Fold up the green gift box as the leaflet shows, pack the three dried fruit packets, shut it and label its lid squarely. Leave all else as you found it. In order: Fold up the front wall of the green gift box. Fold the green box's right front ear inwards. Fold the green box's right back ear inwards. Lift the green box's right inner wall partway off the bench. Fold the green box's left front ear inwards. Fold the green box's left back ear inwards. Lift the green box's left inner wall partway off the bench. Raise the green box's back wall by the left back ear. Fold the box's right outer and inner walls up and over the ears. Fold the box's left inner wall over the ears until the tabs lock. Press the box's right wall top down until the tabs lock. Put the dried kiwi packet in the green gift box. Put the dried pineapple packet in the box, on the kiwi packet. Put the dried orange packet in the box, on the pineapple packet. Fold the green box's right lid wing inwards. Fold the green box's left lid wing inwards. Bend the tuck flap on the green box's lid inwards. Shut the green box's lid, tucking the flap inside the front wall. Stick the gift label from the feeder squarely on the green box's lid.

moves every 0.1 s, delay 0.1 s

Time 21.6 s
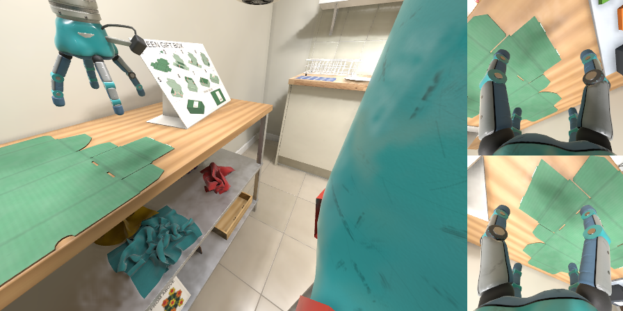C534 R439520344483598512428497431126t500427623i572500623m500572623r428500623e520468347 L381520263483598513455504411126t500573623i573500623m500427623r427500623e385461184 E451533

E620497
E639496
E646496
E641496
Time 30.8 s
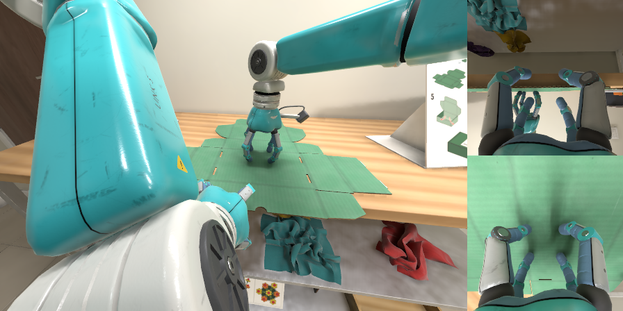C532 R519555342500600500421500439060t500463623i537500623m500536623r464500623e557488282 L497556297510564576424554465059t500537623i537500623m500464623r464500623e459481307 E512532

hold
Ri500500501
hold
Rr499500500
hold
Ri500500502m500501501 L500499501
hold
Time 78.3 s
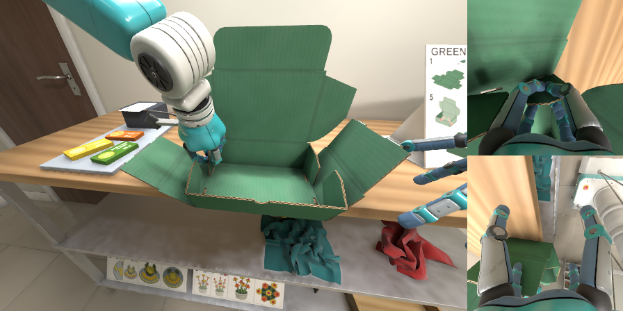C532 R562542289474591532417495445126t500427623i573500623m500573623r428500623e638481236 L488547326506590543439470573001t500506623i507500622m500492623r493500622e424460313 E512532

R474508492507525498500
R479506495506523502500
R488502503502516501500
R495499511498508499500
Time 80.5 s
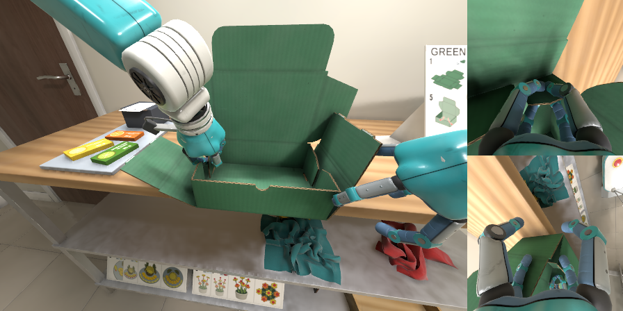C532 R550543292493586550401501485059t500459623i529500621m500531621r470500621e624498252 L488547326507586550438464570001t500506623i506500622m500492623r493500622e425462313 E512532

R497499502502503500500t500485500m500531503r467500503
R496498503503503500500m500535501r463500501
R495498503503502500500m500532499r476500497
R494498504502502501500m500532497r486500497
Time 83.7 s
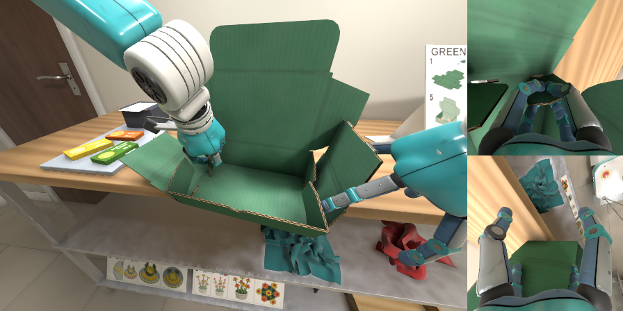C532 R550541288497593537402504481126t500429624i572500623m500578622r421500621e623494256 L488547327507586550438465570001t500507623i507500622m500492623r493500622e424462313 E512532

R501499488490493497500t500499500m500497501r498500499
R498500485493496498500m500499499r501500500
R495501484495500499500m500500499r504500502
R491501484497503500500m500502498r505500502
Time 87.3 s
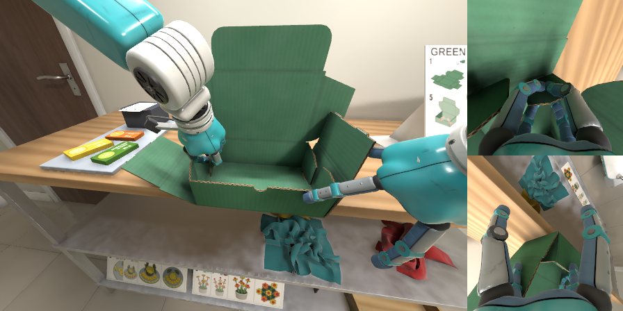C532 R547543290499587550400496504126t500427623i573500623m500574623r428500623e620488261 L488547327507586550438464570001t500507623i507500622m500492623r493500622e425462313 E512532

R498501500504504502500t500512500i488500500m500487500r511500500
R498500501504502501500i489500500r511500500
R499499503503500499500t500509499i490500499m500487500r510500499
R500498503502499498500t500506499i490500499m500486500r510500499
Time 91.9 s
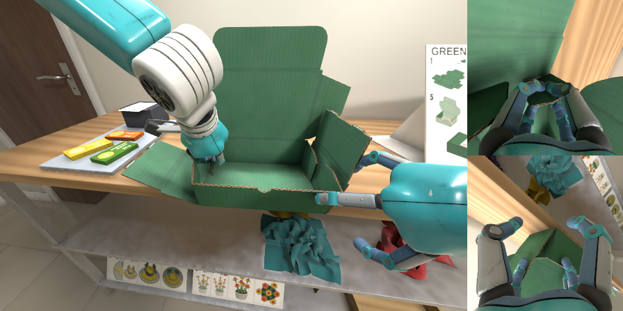C532 R546544289500573568401492508090t500448623i551500623m500551623r448500623e618497259 L489548327502583555431461561001t500507623i507500622m500492623r493500622e429464313 E512532

L505505499501493500500
L503505498500495500500
hold
Rm500502501
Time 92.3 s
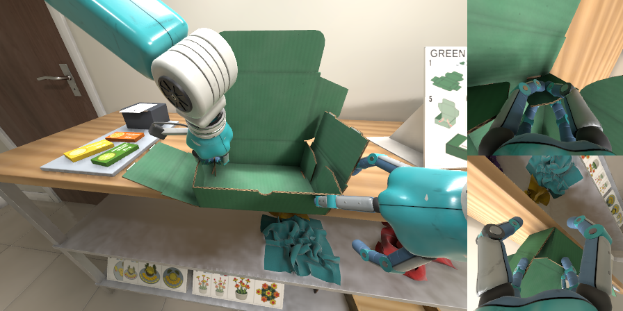C532 R546545289500574568401492508089t500448623i551500623m500551623r448500623e617497259 L490548327497584555427461556001t500507623i507500622m500492623r493500622e431465313 E512532

Rr501500501
Rm500503501
Rm500503500r502500501 L501507498
R500498501500500499500 L501508498
R501498504498498498500r502500500 L501509498
R502497508497496498500 L501510498
R503497509496496497500m500503499
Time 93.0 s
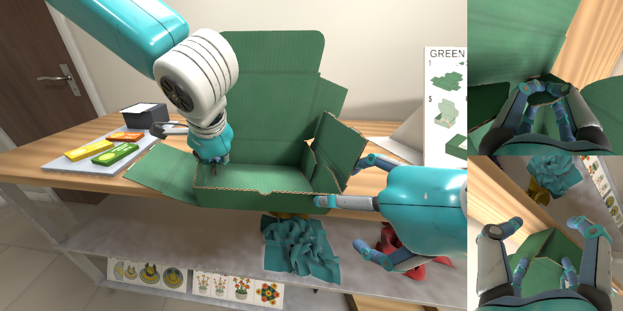C532 R546545290500575566400494506090t500448623i551500623m500552624r449500623e618495259 L490548328497584555427461556001t500507623i507500622m500492623r493500622e431465313 E512532

R502496510496495496500
R501496511496495495500 L501510498
R501496510496495494500r499500500 L501510498
R500496510496494495500
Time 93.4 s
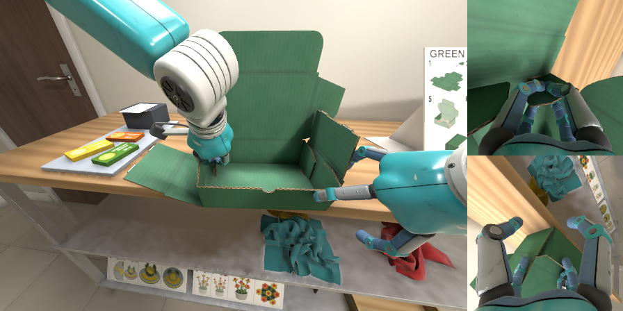C532 R547544293500579562400501498091t500448623i551500623m500553623r450500623e618489262 L490548328497584555427461556001t500507623i507500622m500492623r493500622e431465313 E512532

R500496510496494495500m500501500r498500500
R500497507
R500498503499499499500
R499498502r496500499
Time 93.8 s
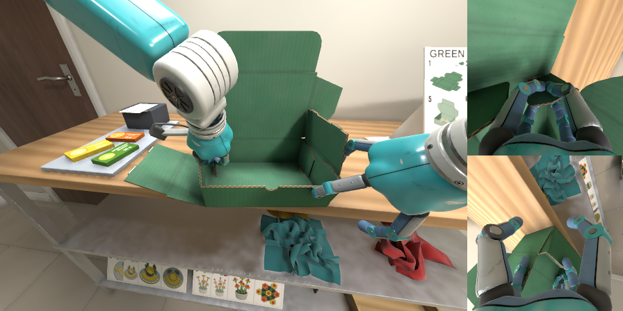C532 R547543296500582558401506492091t500448623i551500623m500553623r451500623e618486263 L490548328497584555427461556001t500507623i507500622m500492623r493500622e431465313 E512532

hold
Rm500500501
Rr495500500 L502508499501498500500
L502507499500496500500
Rm500499500r495500500 L503507499500494500500
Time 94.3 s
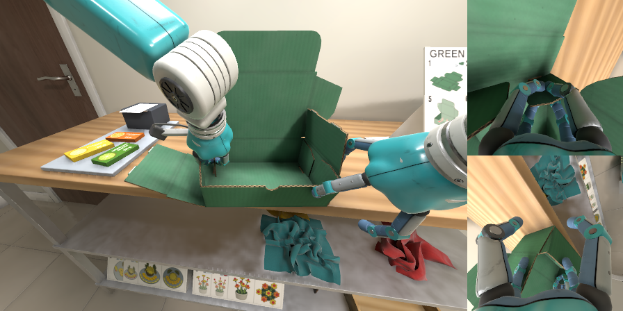C532 R547543296500582558401507491091t500448623i551500623m500553623r450500623e618486263 L490548328496584554426461555001t500507623i507500622m500492623r493500622e432465313 E512532

L504506499501494500500
L503507499502495500500
Rr496500500 L503508499502496500500
L502509498503497500500
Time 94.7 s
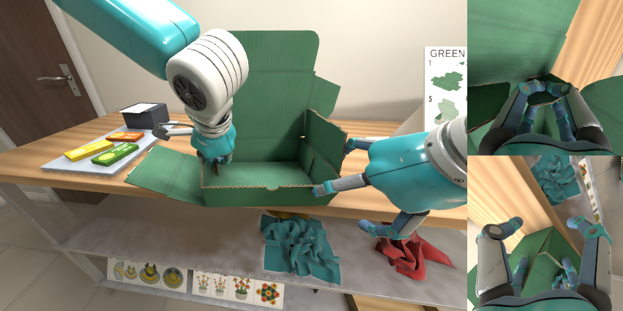C532 R547543296500582558401507491091t500448623i551500623m500552623r448500623e618486263 L490548328492584554422461548001t500507623i507500622m500492623r493500622e434466313 E512532

Rr496500500 L502510497504499500500
Rm500499500 L501510498505500500500
L501510497503501500500
L501510498
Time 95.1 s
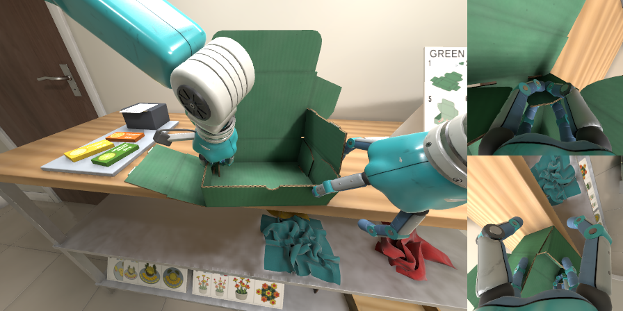C532 R547543296501582558401507492091t500448623i551500623m500552623r448500623e618486263 L491549327491580559420459543001t500507623i507500622m500492623r493500622e436468313 E512532

L501510498499501501500
hold
hold
R500499504500498500500
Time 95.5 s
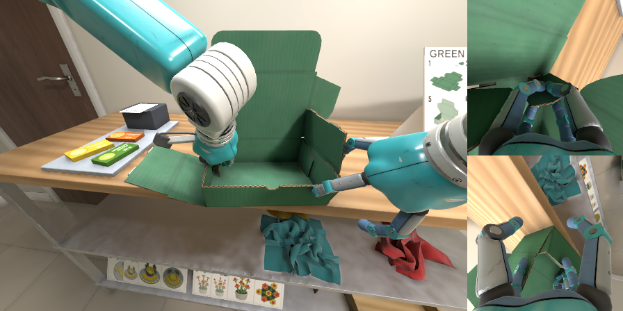C532 R547543296501582558401507492090t500448623i551500623m500552623r448500623e618486263 L491549327490579560420458543001t500507623i507500622m500492623r493500622e437468313 E512532

R501499506500497500500
R502499507501496499500r497500499
R503499508501496499500
R503499508500497499500
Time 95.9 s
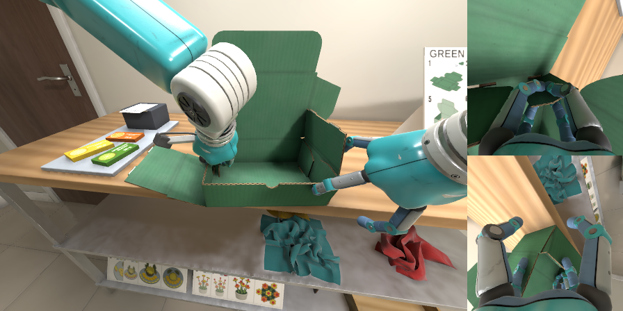C532 R548543298499581558401507487091t500448623i551500623m500552623r447500623e620484262 L491549327490579560420458543001t500507623i507500622m500492623r493500622e437468313 E512532

R503499508500497499500m500498500r498500500
R504499508500497500500r499500500
R504500507500497500500m500497500
R502500505r501500500
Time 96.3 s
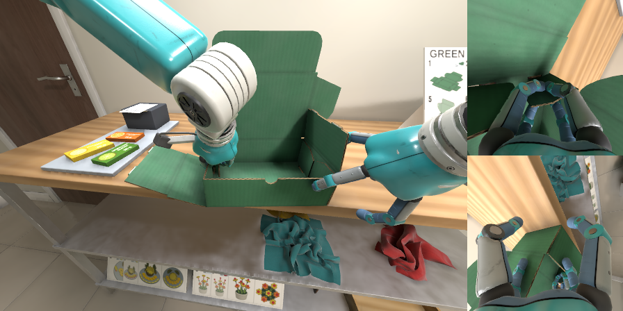C532 R549542301496581558402508483092t500448623i551500623m500553623r446500623e621482261 L491549327490579560420458543001t500507623i507500622m500492623r493500622e437468313 E512532

Rm500496500r502500500
hold
hold
R493498504493496495500
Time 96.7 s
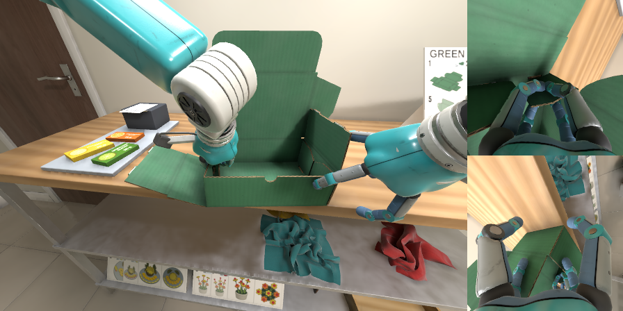C532 R549542302496581558402508482091t500448623i551500623m500552623r447500623e621482261 L491549327490579560420457543001t500507623i507500622m500492623r493500622e437468313 E512532

R486498506484492491500m500496501
R484500508476493493500r500500501
R484506507473495497500
R489506505481497499500m500501500
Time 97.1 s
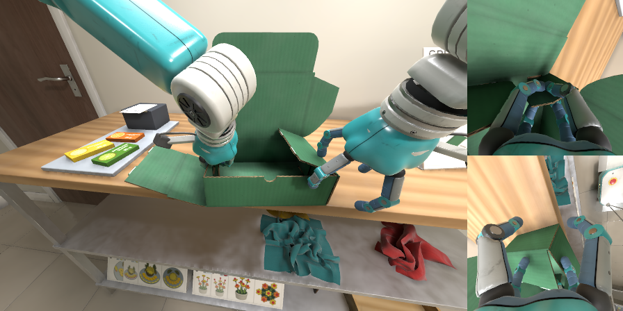C532 R545542304500595532405509471087t500448623i551500623m500549624r448500622e613475269 L491549328490579561420457543001t500507623i507500622m500492623r493500622e437468314 E512532

R495506502491498500500r499500502
Rm500502500r502500502
Rm500503500r503500502
Rr504500502
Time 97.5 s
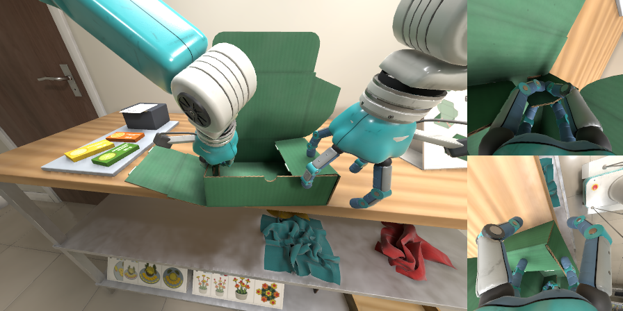C532 R544542304499596527405507469088t500448623i551500623m500550624r445500623e612475270 L491549328490579560420457543001t500507623i507500622m500492623r493500622e437468313 E512532

R500505501495499499500m500503500r504500502
R501500503481496500500r505500502
R501495507468492502500r506500502
R501493510467490504500m500501499
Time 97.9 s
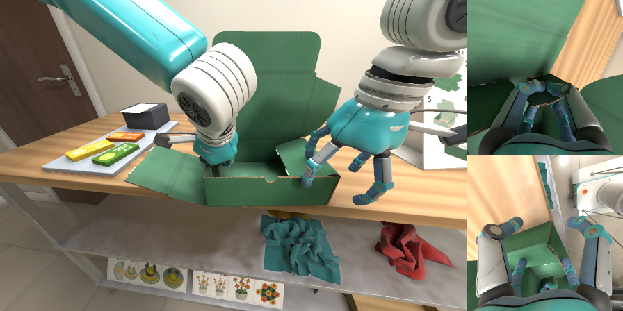C532 R544541305496600505407498462091t500448623i551500623m500553624r445500623e610473272 L491549328490579560420457543001t500507623i507500622m500492623r493500622e437468313 E512532

R500495511473488505500r507500501
R500500517483484506500r506500500
R500505525495480505500m500499500
R500507530511479499500
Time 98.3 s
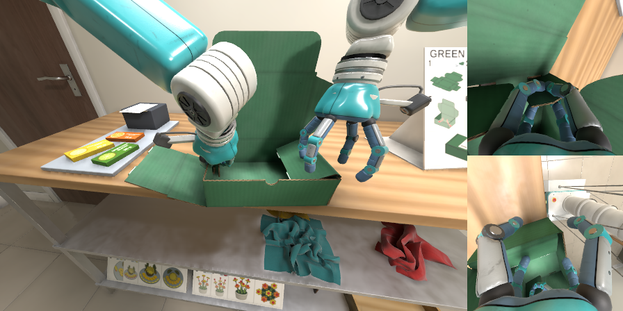C532 R543539311491597479420480444091t500448623i551500623m500553623r454500624e602476276 L491548327490579560420457543001t500507623i507500622m500492623r493500622e437468313 E512532

R499508530522482493500r497500500
R498505519517489494500r496500500
R499502507r496500500
Rr496500500
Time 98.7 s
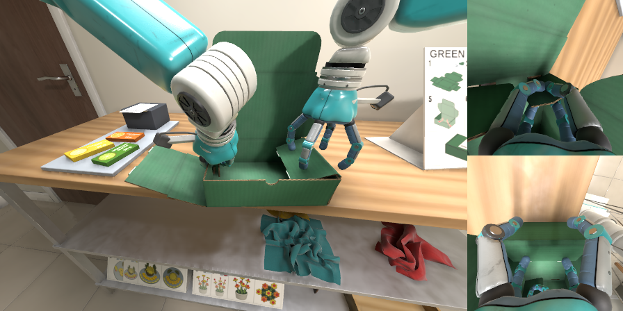C532 R543541320499600500431499428091t500448623i551500623m500552623r451500623e600475277 L491548327490579560420457543001t500507623i507500622m500492623r493500622e437468313 E512532

Rr496500500
Rt500505500i496500500m500495500r504500500
R499502500500500500500i495500500m500494500r504500500
R498505500i495500500
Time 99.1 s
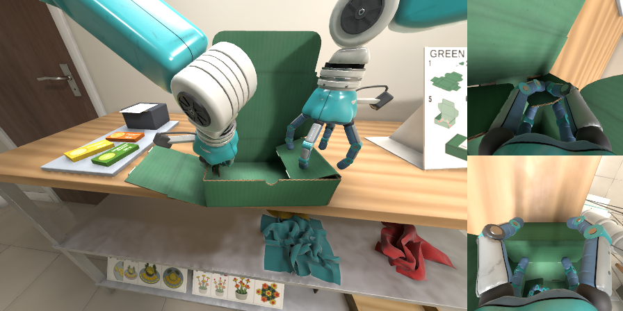C532 R543542320499600500431499428084t500452623i549500623m500549623r450500623e600475277 L491549327490579560420458543001t500507623i507500622m500492623r493500622e437468313 E512532

R498506500t500502500i495500500m500494500r505500500
R499506501i495500500m500494500r505500500
R500506501t500502500i495500500r505500500
R501506501t500504500i495500500m500495500r505500500
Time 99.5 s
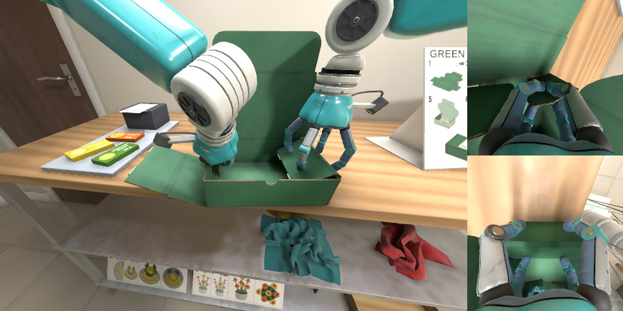C532 R542544320499600500431499428078t500454623i543500623m500545623r454500623e599476277 L491549327490579560420458543001t500507623i507500622m500492623r493500622e437468313 E512532

R501505501t500505500i495500500m500495500r505500500
R500505501t500505500i495500500m500495500r505500500e498499501
R500506500t500505500i495500500m500495500r505500500
R500506501t500505500i495500500m500495501r505500500
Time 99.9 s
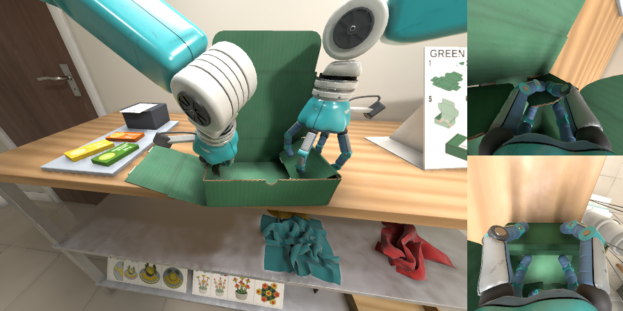C532 R541546320499600500431499428069t500460623i538500623m500542623r458500623e598476277 L491548327490579560420458543001t500507623i507500622m500492623r493500622e437468313 E512532

R501506501t500505500i495500500m500495501r505500500
R501506501t500505500i495500500m500495500r501500500
R501506500t500505500i495500500m500501500r499500500
R501506500t500505500i499500500m500501500
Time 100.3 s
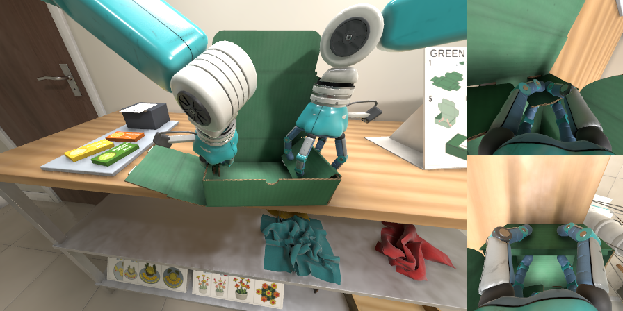C532 R541548320499600500431499428060t500466623i533500623m500539623r460500623e598478278 L491548327490579560420457543001t500507623i507500622m500492623r493500622e437468313 E512532

R502506501t500505500i501500500
R502506501t500503500
R503506500t500506498i490500497m500490498r510500498
R503505500
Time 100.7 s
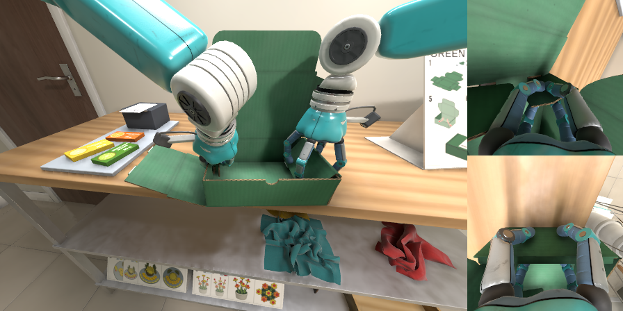C532 R542550320499600500431499428056t500471623i531500623m500540623r460500623e598479277 L491548327490579560420458543001t500507623i507500622m500492623r493500622e437468313 E512532

R503503501t500505499i490500498m500489499r510500499
R503501501t500505499i493500499m500492499r508500499
R503500501t500506499i492500499m500492499r508500499
R503500501t500506499i491500498m500490498r510500498
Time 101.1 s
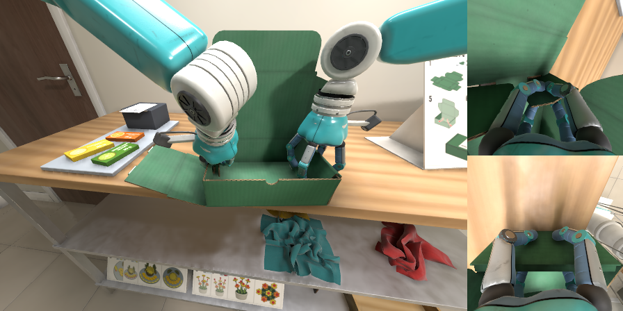C532 R543551320499600500431499428041t500477622i522500621m500531622r469500622e599479277 L491548327490579560420458543001t500507623i507500622m500492623r493500622e437468313 E512532

R503500501t500507498i490500497m500488497r511500497
Rt500507498i489500497m500488497r512500497
R502499501t500507498i489500496m500489497r511500497
Rt500507497i488500495m500490497r510500497
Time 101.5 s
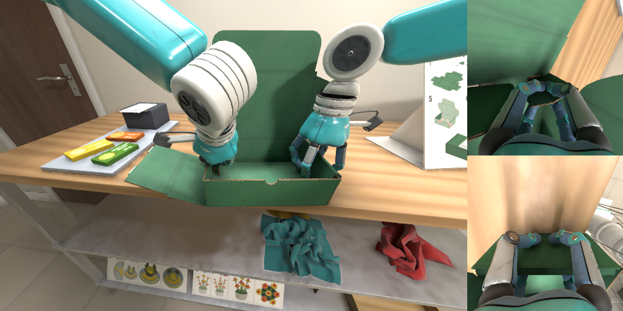C532 R544552320499600500431499428024t500484620i515500620m500521620r479500620e599479277 L491548327490579560420457543001t500507623i507500622m500492623r493500622e437468313 E512532

Rt500508497i487500494m500491497r509500497
Rt500508497i487500494m500491497r508500497
Rt500508497i486499493m501491497r509499497
Rt500508496i485499492m501490496r510499496
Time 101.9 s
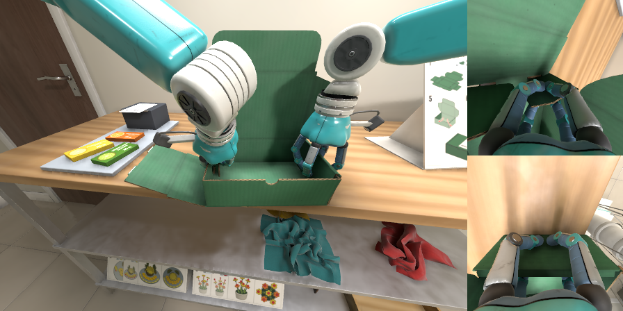C532 R545552320500600500430500428015t500488619i512500619m500516619r484500619e599479277 L491548327490579560420457543001t500507623i507500622m500492623r493500622e437468313 E512532

Rt500509496i483499491m501489495r510499496
Rt500510495i482499490m501489495r510499495
Rt500510495i481499489m501488495r511499495
Rt500511494i480499487m502487493r513498494
Rt500511493i479498486m502486492r514498493 Lt500482488i478500484m500524483r523500484
Rt500512492i478498484m502485491r515498492 L500505498t500494497i492500496m500509496r509500496
Ri478498484m502485491r515498491 L500501498t500501500i501500500m500499500r499500500
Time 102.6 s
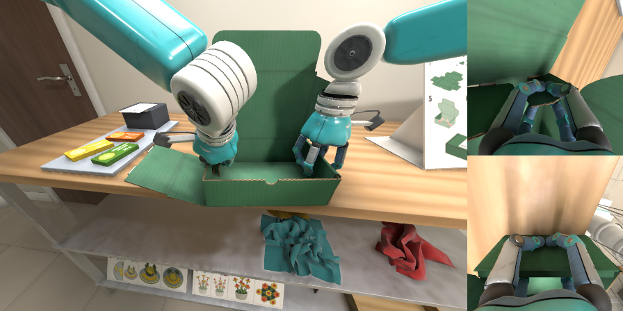C532 R545552320500600500431500428012t500490620i511500620m500515620r485500619e599479276 L491548327490579560420457543001t500507623i507500622m500492623r493500622e436468313 E512532

Rt501512493i478498485m502486492r514498493 L501500498t500502500i502500500m500498500r498500500
Rt501511493i479498485m503486492r513498493 Lt500503499i503500499m500497499r497500499
Ri479498486m503487493r513497494 Lt500503499i504500499m500496499r497500499
R499499499t501510494i480498486m503487493r512497494 Lt500512499i513500500m500488499r488500500
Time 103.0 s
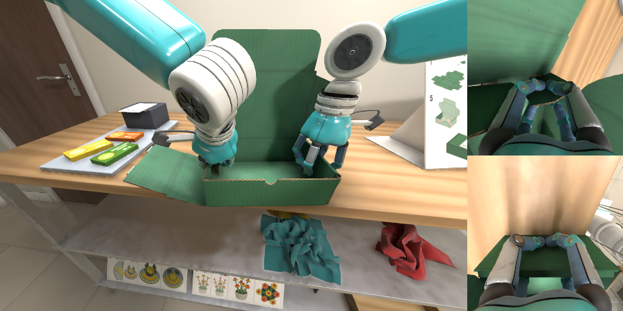C532 R544551320499600500431499428012t500490620i511500620m500515620r485500619e599479276 L491548327490580559421458544009t500511624i510500622m500489623r490500622e436468313 E512532

Rt501508496i483497489m503491496r509497496 Lt500520498i524500500m500477499r480500500
Rt501505497i486497491m503496498r504497498 Lt500525499i527500501m500474500r475500501
Rt501506497i486497491m504496498r504497498 Lt500521500i522500501m500479501r478500501
Rt501506497i486497491m504496498r504497498 L500495499t500512501
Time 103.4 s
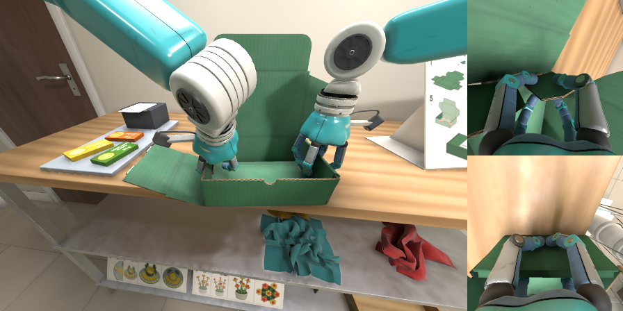C532 R544552320499600500431499428013t500490620i510500620m500516620r484500620e599479276 L491548327491580559421458544054t500534623i533500623m500466623r469500623e436468313 E512532

Rt501506497i486497492m504495498r505497498 L500477495
Rt501506497i486497492m504495498r505497499 L499459491499500499500t500501500i502500500m500498500
Rt501507496i485497491m504494497r506497498 L492457489493503497500
Rt501506496i487497491m504495498r505497498 L485464488485507494500
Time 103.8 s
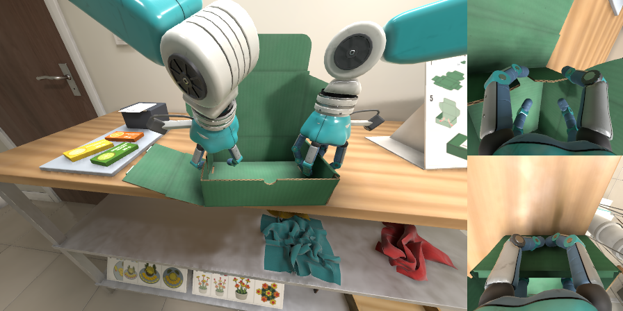C532 R544551320499600500431499428013t500490620i510500620m500516620r484500620e599479276 L490537324492582557421460546070t500542623i541500623m500458623r459500623e431458312 E512532

Ri487497491m504495498r505497498 L477471487479510490500
Rt501505497i486497491m504495498r505497498 L472478486476512488500
Rt501505497i486497491m504495498r505497498 L466487486478511487500e430492476
Rt501506497i486497491m504495498r505497498 L461496487483508488500
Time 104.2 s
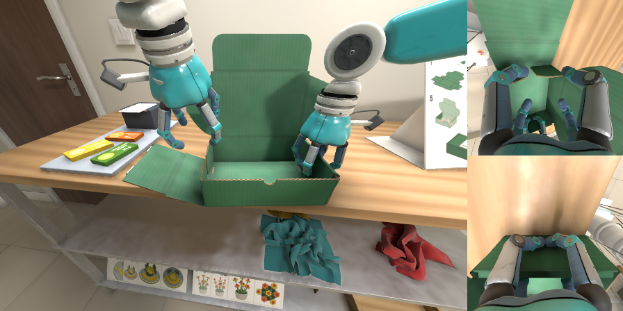C532 R544552320499600500431499428013t500490620i510500620m500516620r484500620e599479276 L480526318512595529426489566070t500542623i541500623m500458623r459500623e402451305 E512532

Rt501506497i486497491m504495498r505497498 L455505488489504489500
Rt501506497i486497491m504495498r504497498 L452511488492502491500
Rt501506496i486497491m504495498r504496498 L450513488492502492500
Rt501506496i486497491m504495498r504496498 L451513489492502491500
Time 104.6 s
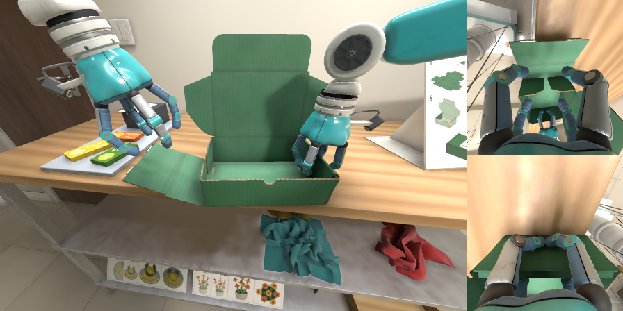C532 R544552320499600500431499428013t500490620i510500620m500516620r484500620e599479276 L461529312528595512430512571070t500542623i541500623m500458623r459500623e377454289 E512532

Rt501506496i486497490m504496498r504496498 L451513489493502491500
Rt501506496i486497490m504496498r504496498 L454512489494501492500
Rt501506496i486497490m504496498r504496498 L471507493
Rt501505497i486497491m504495498r504496499 L490502498499501499500
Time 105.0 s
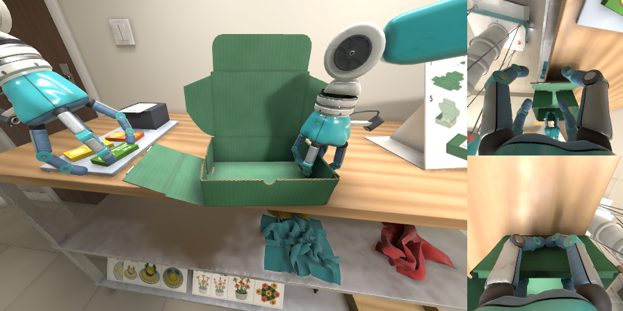C532 R544552320499600500431499428013t500491619i509500619m500516620r483500620e599479276 L441535308540591502434528569070t500542623i541500623m500458623r459500623e364454272 E512532

Rt501505497i486497491m504495498r504496499 L500499500
Rt501505497i486497491m504495498r504496499
Rt501507496i484497489m505493497r507496497
Rt501505497i486497491m505495499r505496499
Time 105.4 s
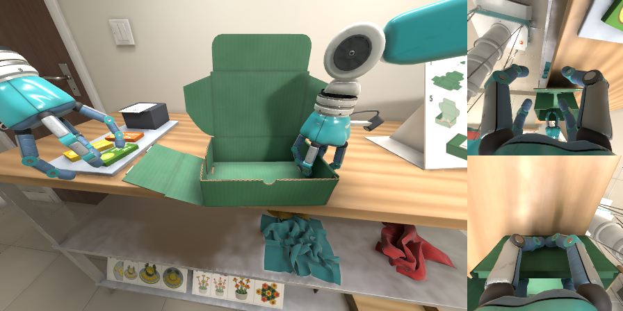C532 R544552320499600500431499428013t500491619i509500619m500516620r484500620e599479276 L441535308541591501435528570070t500542623i541500623m500458623r459500623e364454272 E512532

R500498498t501505497i486497490m505495498r504496498 L500499499
Rt501505497i486497490m505495498r504496498
Rt501505497i486497490m505495498r504496498
Rt501505497i486497491m505495498r504496499
Rt501506497i486497490m505495498r504496499
Rt501506497i486497490m505495498r504496499
Rt501506496i485497490m505495498r504496498 L498510499500500502500
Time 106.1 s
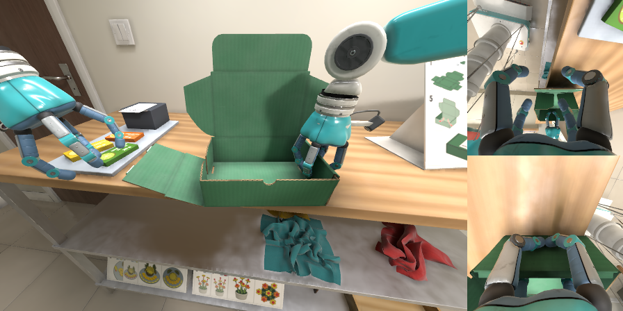C532 R544552320499600500431499428013t500491619i509500619m500516620r483500620e599479276 L441535308541591501435528570070t500542623i541500623m500458623r459500623e364454272 E512532

Rt501506496i485497490m505495498r504496498 L496530499500500506500e507509516
Rt501506496i485497490m505495498r504496498 L495538500500501508500
Rt501505497i485497490m505495498r504496499 L497532500500501508500
Rt501505497i485497490m505495498r504496499 L501522499500500505500
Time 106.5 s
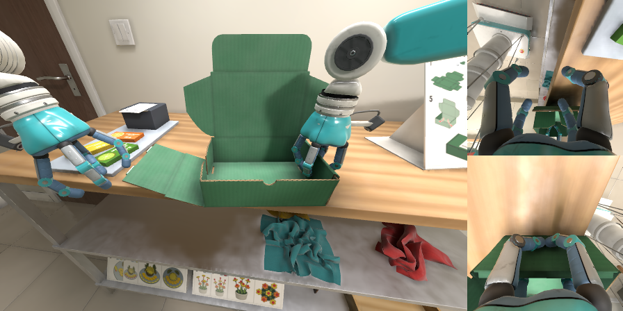C532 R544552320499600500431499428013t500491619i509500619m500517620r483500620e599479276 L439550308531595500433522571070t500542623i541500623m500458623r459500623e367459280 E512532

Rt501505497i485496490m505495498r504496499 L508511499
Rt501505497i485496490m505496498r504496499 L514502500500500499500
Rt501506497i485496490m505496498r504496499 L518496500500500496500
Rt501506497i485496490m505495498r504496499 L519488500501500492500
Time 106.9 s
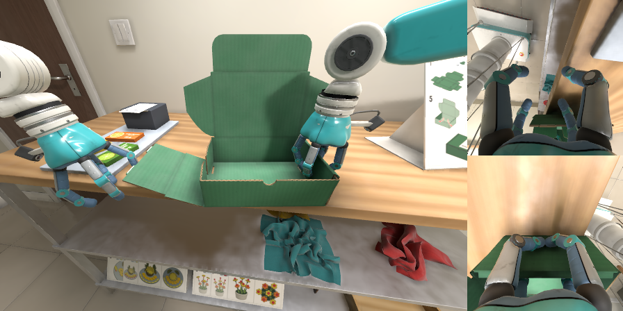C532 R544552320499600500431499428013t500491619i509500619m500517620r483500620e599479276 L444552308532595500433523570070t500542623i541500623m500458623r459500623e370462284 E512532

Rt501506497i485496490m505495498r504496498 L518478499501500487500
Rt501506496i485496490m505496498r504496498 L519471500500500486500
Rt501506496i485496490m505496498r504496498 L522468500500500488500
Rt501506497i485496490m505496499r504496499 L527467504500500493500
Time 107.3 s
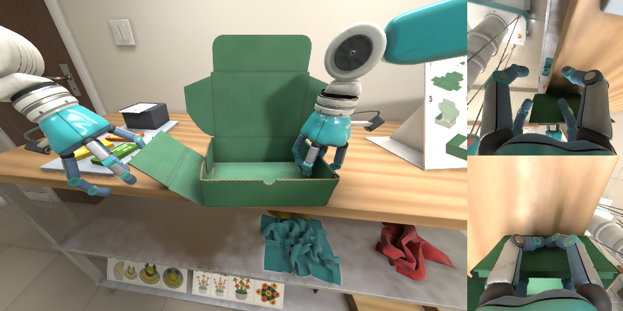C532 R544552320499600500431499428013t500491619i509500619m500517620r483500620e599479276 L454541308549587500438534571070t500542623i541500623m500458623r459500623e369460282 E512532

Rt501505497i485496490m505495499r504496499 L529469509500500500500e517489517
Rt501506497i485496490m505495499r504496499 L532473513500500508500
Rt501507495i483496488m505492496r506496497 L536477515500500515500
Rt501509494i482496487m505490495r509496496 L537482514500500519500
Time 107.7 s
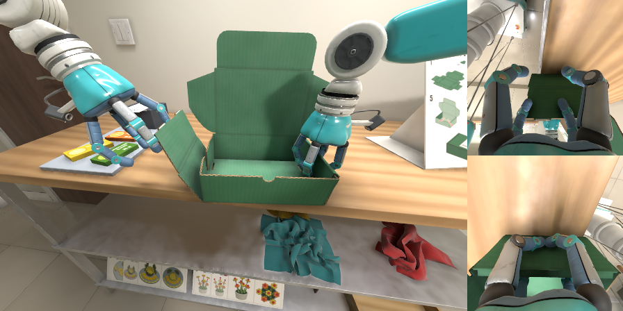C532 R544551320499600500430499428013t500491620i509500619m500517620r484500620e600479276 L467529313540592500435528571070t500542623i541500623m500458623r459500623e381455293 E512532

Rt501511493i480496485m505487494r511496495 L536487512500500520500
Rt501510493i480496485m505487493r510496495 L534495509500500520500
Rt501505497i485496490m505495498r503496499 L530504506500499519500
Rt501505497i485496490m506495498r502496499 L523515504500499516500e553501518
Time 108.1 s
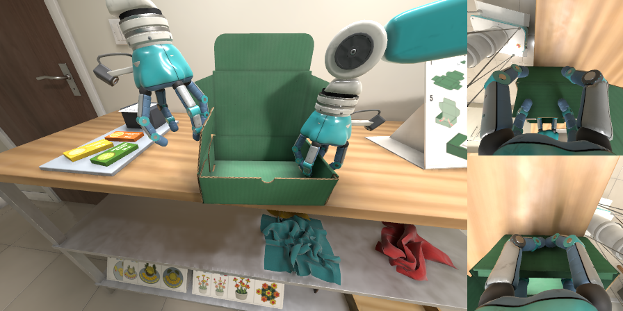C532 R544551320499600500430499428013t500491619i509500619m500517620r484500620e599479276 L481528318511599500429508570069t500542623i541500623m500459623r459500623e407451307 E512532

Rt501505497i485496490m506495498r502496499 L515526501500500511500e541510513
Rt501507495i483496488m506492496r506496497 L515529500501500506500e530514509
Rt501508495i482496487m506489495r509496496 L521525499r499500500
Rt501510494i480496485m506487494r511496495 L520516499m500497501r498500500
